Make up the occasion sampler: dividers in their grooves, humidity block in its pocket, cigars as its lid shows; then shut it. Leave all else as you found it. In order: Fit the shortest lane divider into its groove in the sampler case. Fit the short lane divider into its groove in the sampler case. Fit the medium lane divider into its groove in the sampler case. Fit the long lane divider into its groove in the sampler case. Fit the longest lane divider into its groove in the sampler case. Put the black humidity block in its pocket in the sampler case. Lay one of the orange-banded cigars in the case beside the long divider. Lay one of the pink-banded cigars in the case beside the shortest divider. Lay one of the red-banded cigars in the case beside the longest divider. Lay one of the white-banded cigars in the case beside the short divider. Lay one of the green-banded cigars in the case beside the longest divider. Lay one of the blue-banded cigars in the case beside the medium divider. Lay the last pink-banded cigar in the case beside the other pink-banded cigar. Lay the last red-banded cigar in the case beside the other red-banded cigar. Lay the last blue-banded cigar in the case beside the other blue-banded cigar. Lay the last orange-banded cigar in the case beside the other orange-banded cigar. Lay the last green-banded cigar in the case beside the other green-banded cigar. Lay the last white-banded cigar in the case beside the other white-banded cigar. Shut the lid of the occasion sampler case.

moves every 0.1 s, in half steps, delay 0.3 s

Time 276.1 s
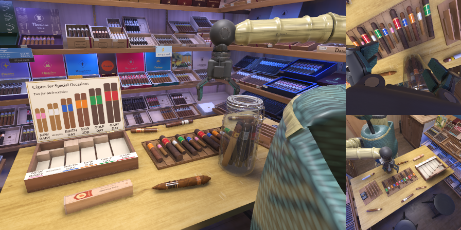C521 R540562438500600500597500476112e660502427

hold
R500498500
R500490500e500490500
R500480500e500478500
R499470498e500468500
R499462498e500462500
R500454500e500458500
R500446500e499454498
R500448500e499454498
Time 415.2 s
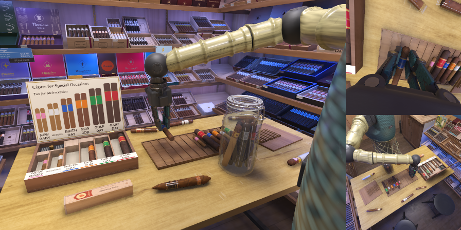C521 R483587442505599511592491539021e596497439

R395492466508498508500e408502489
R394492464508500508500e411502485
R396494463506500508500
R398496463506500508500
R398496465508500508500
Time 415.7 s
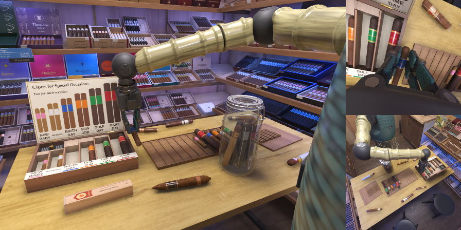C521 R458586433500599516592494539021e576498437

R397494465507500506500
R397494465505500507500e410508466
R399496466506500508500e414514465
R406500468508498508500e422512463
R431508475
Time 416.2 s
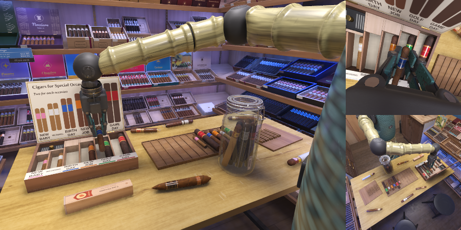C521 R427585422494598521592498539021e546499428

R456516484504500505500
R481514495502500504500
hold
hold
hold
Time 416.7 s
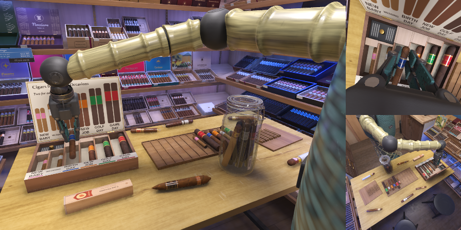C521 R411587416490596525592500539021e532502421

hold
hold
hold
R503500501
hold
hold
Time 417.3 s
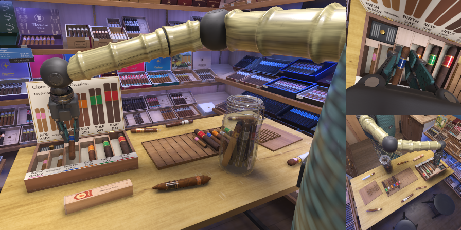C521 R411587416489596525592500539021e533502421

hold
R502512499
R502526499
R504534498
R503532497
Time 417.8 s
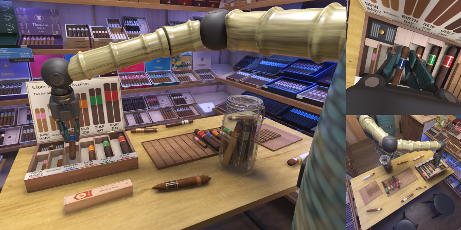C521 R412588416489596525592500539021e533503421

R505526496
R505520496500500500510
R503512497500500500505
hold
hold
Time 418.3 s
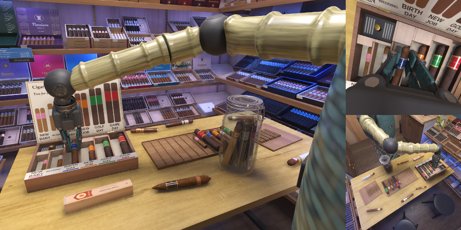C521 R413596416489596525592500539027e533506421

hold
hold
hold
R503480501
R512462504499500498500
R540462513498500496500
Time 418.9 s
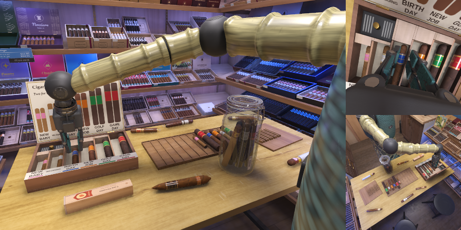C521 R413597416489596525592500539026e533506421

R571476524497500493500e561488531
R591490536494500492500
R599502539494500492500
R601504538496500491500
R602504535496500491497
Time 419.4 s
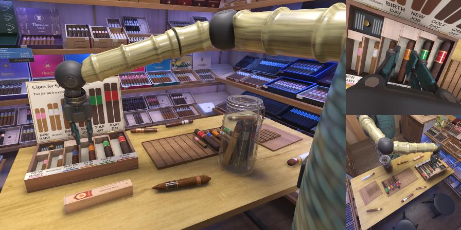C521 R426590421493597523592497540026e544502427

R602504537495502489500
R601504538495502489500e581500522
R601504538495500489500
R602506537495500489500
R602502537496500491500
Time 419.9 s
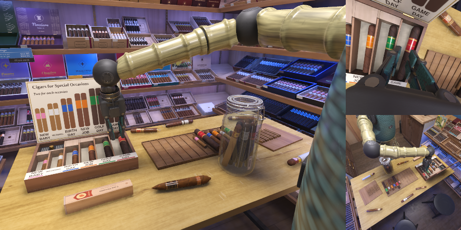C521 R453590431501598520592491539023e566499435

R600504536496500491500
R600502536495502489500e581498507
R600504536495502489500e582500505
R600504536495500489500e577504502
R600502536495500489500
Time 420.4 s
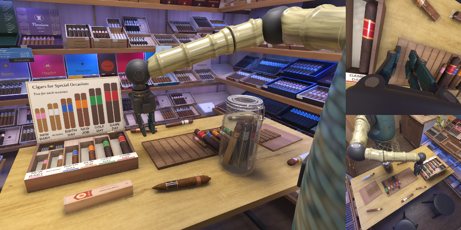C521 R477592441508598516591486540023e585498438

R600504536496500491500
R600504536496500491500
R595508536496500491500
R585512532496500491500
R559524521e537514495
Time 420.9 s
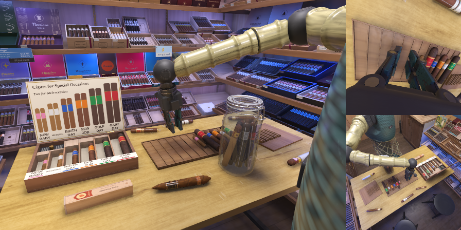C521 R504593451517598513589480541023e607498439

R528532510498502496500e513516499
R510524502e498510501
Re500502500
hold
hold
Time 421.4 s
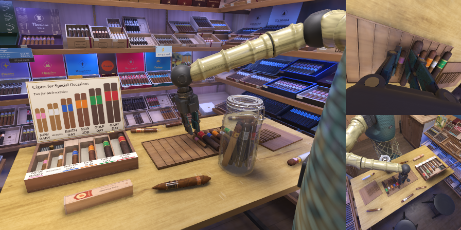C521 R520599457522597510588476540023e620500437

hold
hold
hold
R497498497
hold
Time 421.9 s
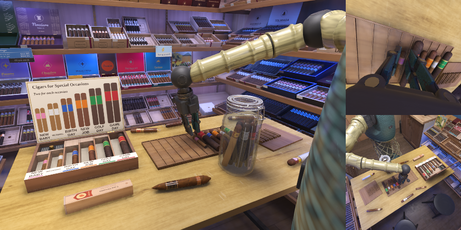C521 R520599457522597510588476540023e619500437

hold
hold
R504514505
R508528508
R507534506
R506526504
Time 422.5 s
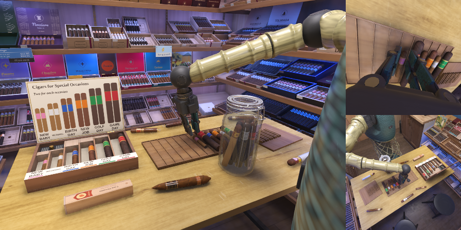C521 R520599457522597510588476540023e619500437

R503514501
R497502499501498502497
R499500498495498513500
R502502499489500524500
R507506501486500530500
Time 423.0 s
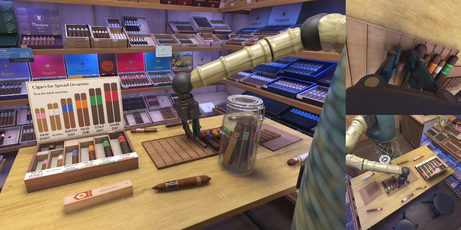C521 R521606459522597510588476541023e619502438

R505506502488500529500
R503502501493500518500
hold
hold
R497500499500500500494
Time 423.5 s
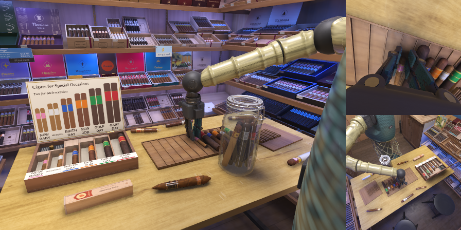C521 R522606459501600501591499542020e632505435

hold
hold
hold
R499496498
R499478498500500500496e510502498
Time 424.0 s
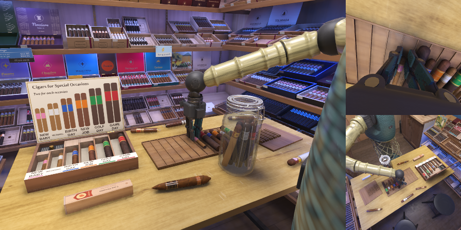C521 R522606459500600500591500542016e632505435

R499458498
R494438496
R479428491502502499500
R450438480504502500500
R422460470505500502500
R405480464507500501500
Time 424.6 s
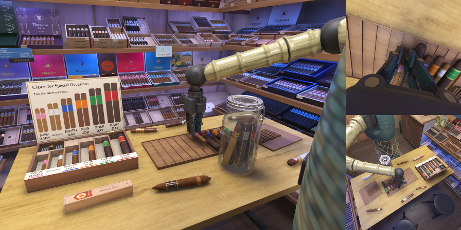C521 R522599459500600500591500542016e634504434

R399490460508500503500
R398494458508500503500e417500513
R398494458506500504500
R398496458507500506500
R396494459509500505500
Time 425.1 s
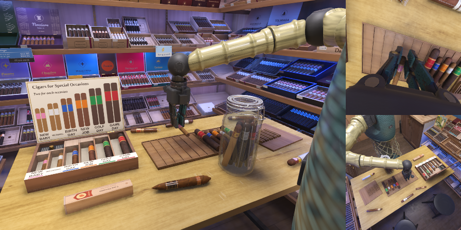C521 R499588450498600506591499542016e613499438

R398494458509500505500
R398494458508500503500e405502496
R399494460508502503500
R399494460509502505500
R398492458509500505500
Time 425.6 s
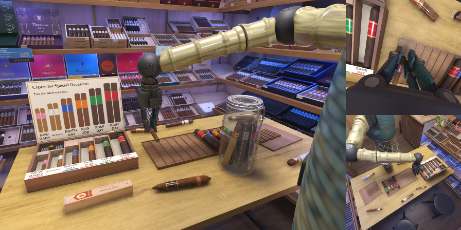C521 R474587439495599512591500541016e593497439

R398494458508500503500
R398494458508500503500e400504475
R399494460509500505500e406510472
R399494460509500505500
R399492460509500505500
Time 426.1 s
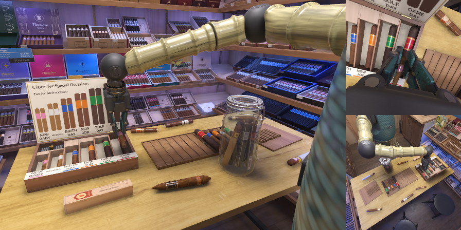C521 R447586428493598519591499540016e566497435

R398494458509500505500
R398496458509500505500
R401496459508500503500
R401496459508500503500e412514446
R401496461509500505500
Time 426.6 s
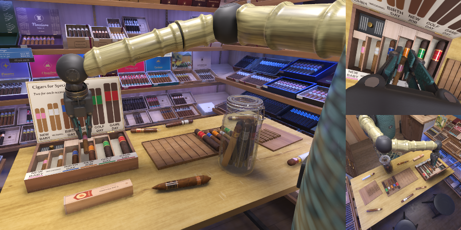C521 R416584416489596526592499540016e534498422

R409498464509500505500
R433506474506500504500
R458516483
R482514494
hold
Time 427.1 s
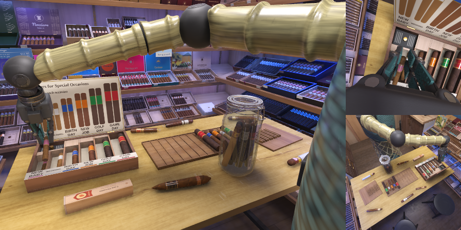C521 R393584406487594532592499540016e515500409

R501498502501500502500
hold
R500500500
hold
hold
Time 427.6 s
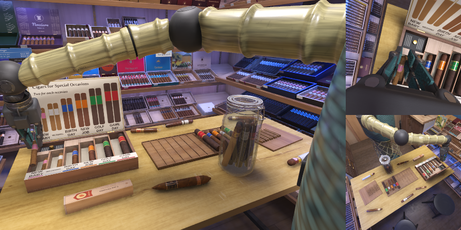C521 R387586403485593534592500540016e511502405

hold
R503500501
hold
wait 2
R502512499
R501528497502498499500
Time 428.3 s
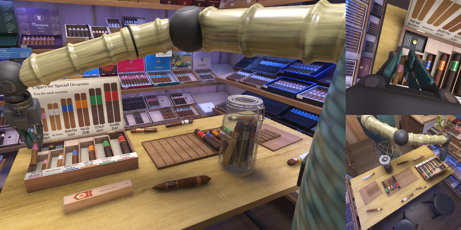C521 R388586404485593534592500540016e511502405

R501536497
R500534496
R502528495
R504522494500500500510
R503512497500500500505
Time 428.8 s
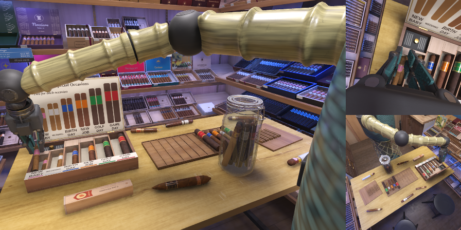C521 R388592404486593534592499540016e510505404

hold
hold
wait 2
R502480499
R510462504
R537462517498500496500
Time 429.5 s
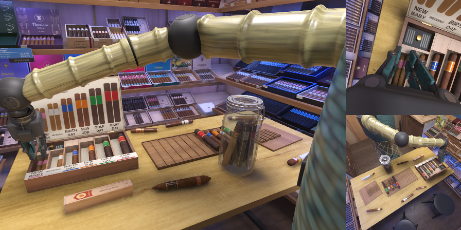C521 R388596403486593534592500540022e510507404

R571476531495500493500e557484548
R591490540495502493500
R598500543494502492503
R600504543494500492500
R602504542494500492500
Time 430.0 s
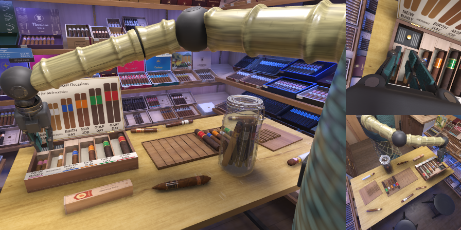C521 R399589407488594533592498540021e521501413

R603504544494502492500
R603504544494502490500e582498541
R600504543494500490500
R600506543494500490500
R602504542494502492503
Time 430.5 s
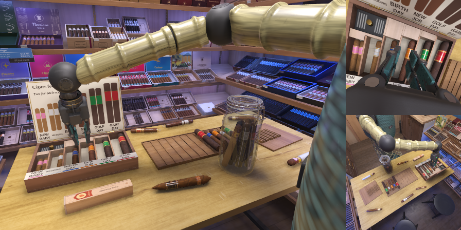C521 R423589418493595529592494540024e539498424

R602504542494502492500
R600504543494500492500e584500524
R600504543494500490500e589502521
R600504543494502490500e588500518
R600502543494502492500e586498514
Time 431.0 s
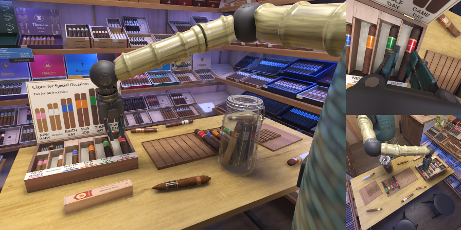C521 R449590430501597524591489540027e562496433

R599504541494500492500
R600504543494500492503
R599502541494502492500
R598502541494502492500
R598502541496500491500e580504499
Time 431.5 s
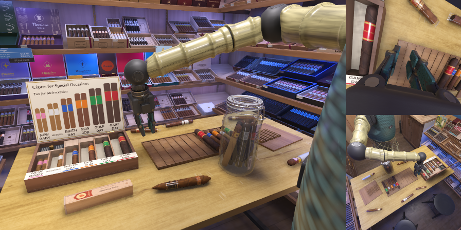C521 R479592443509598519590484540027e590496438

R599504541496500491500
R600504543494500492500
R598502541494502492500
R594506539494502492500
R586512535496500491500e559510490
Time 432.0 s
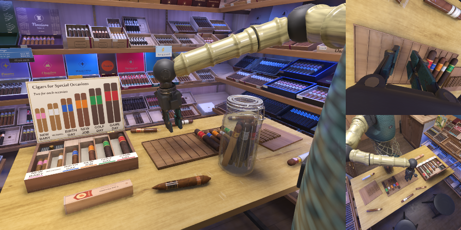C521 R506593454516598514589480541030e612496438

R560524525498500494500
R531532513498500496500
R508522503
hold
R499498498
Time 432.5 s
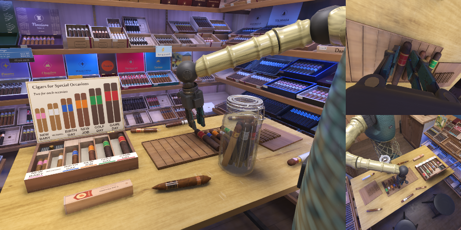C521 R526596463521597510588477541030e625498436

hold
R500502500
R500514504
R502524510
R504528509500502500500
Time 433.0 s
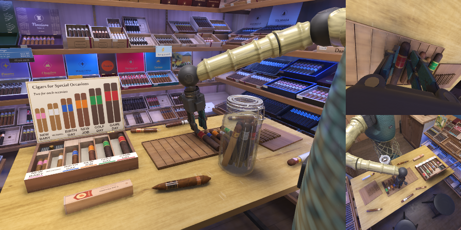C521 R528599464522597510588476541030e625499436

R504524505
R503514501
hold
hold
R500498500500500500495
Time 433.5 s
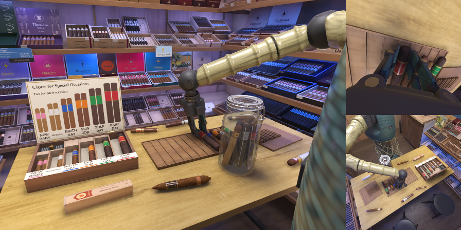C521 R528605466522597510588476540030e623501437

hold
hold
R499498498500500500504
R499496498
R497478497
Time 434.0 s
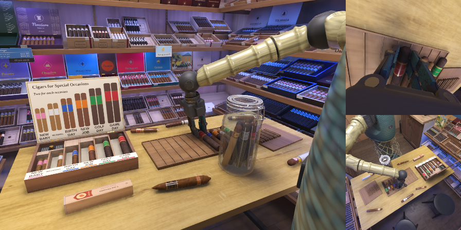C521 R529605466522597510588476540030e624501437

R494456496
R485434495501500502500
R470428491e497478499
R439440484502500504500
R413464478500500506500
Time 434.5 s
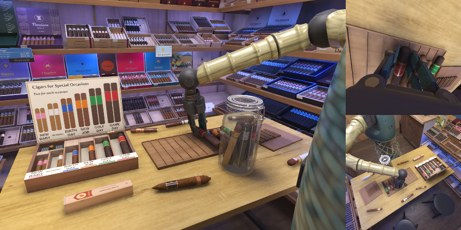C521 R528599466522597510588476540029e625497436

R396482474501500508500
R391492474502500510500
R391494474503500512500e425506508
R391494472501500513500
R389496473501500513500
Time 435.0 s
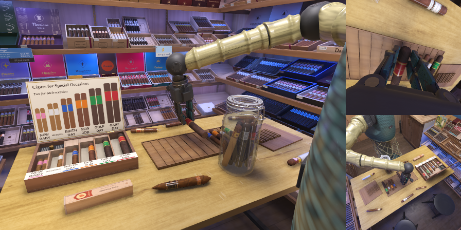C521 R507588460517598511589480540029e609494438

R389496473503500512500
R389496473502500510500
R390494475502500510500e417510494
R390494475503500512500
R391496474503500512500
